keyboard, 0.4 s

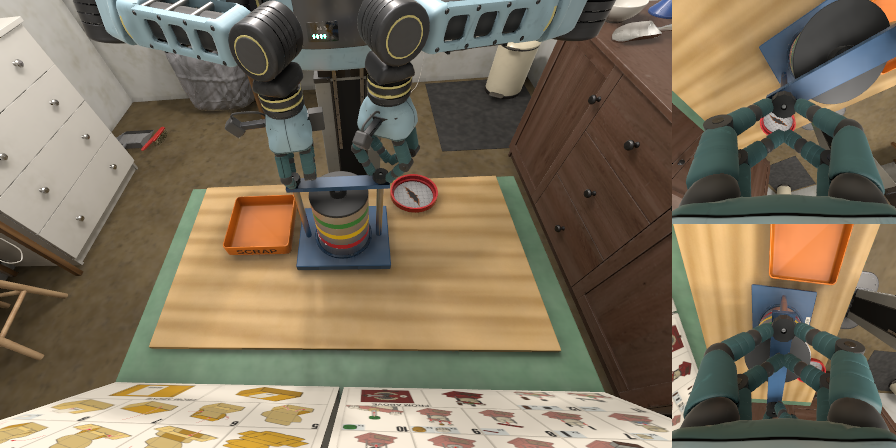R -96 383 389, 0 100 0, -9 0 100, 18, tips 18 -17 130, 19 17 130, -19 5 126, -19 -5 126. L 51 383 398, 0 100 0, -85 0 52, 19, tips 19 17 130, 19 -18 131, -19 -5 126, -19 5 126. Base. Camera 1404, -8 81 59, 100 9 0

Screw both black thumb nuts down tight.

R> a1 e1 x15 L> e1 x15
